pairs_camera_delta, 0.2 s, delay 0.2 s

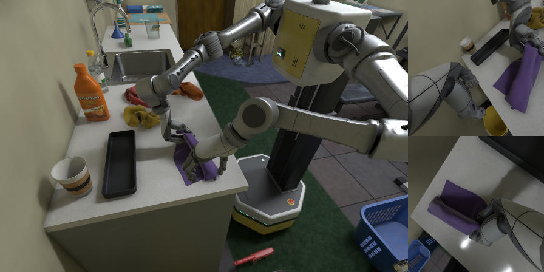R -53 8 802, 84 33 43, -47 83 29, 0, tips 17 40 134, 26 53 135, 6 52 136, -11 51 132. L 8 100 606, -2 75 66, 100 -5 8, 60, tips 12 -13 134, 25 -89 135, 6 -89 135, -11 -89 132. Base. Camera 1505, 3 -75 -66

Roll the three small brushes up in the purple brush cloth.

R: position x=+0 y=+0 z=+0 thumb thumb_x=+1 thumb_y=+13 thumb_z=-4 index index_x=-2 index_y=-7 index_z=-3 middle middle_x=+0 middle_y=-4 middle_z=-2 ring ring_x=+0 ring_y=+1 ring_z=+0 | L: position x=+2 y=-9 z=+13 rotation rx=+1.6 ry=-6.7 rz=+0.9 grip=+3 thumb thumb_x=+0 thumb_y=+1 thumb_z=+0 index index_x=+0 index_y=+0 index_z=+0 middle middle_x=+0 middle_y=-1 middle_z=+0 ring ring_x=+0 ring_y=-1 ring_z=+0
